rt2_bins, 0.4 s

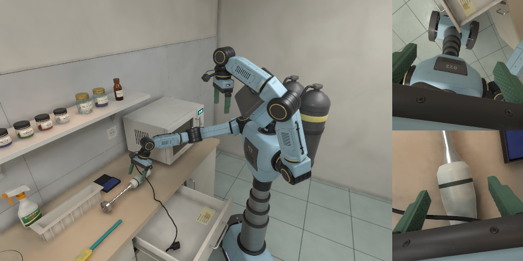R 704 -232 930, 41 18 -89, 70 -70 18, 83. L 291 15 1425, 0 0 -100, 0 -100 0, 110. Camera 646 860 1777, -24 -85 -46, -96 27 0

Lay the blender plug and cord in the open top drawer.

0 133 127 100 128 128 128 63 128 128 128 128 128 128 0
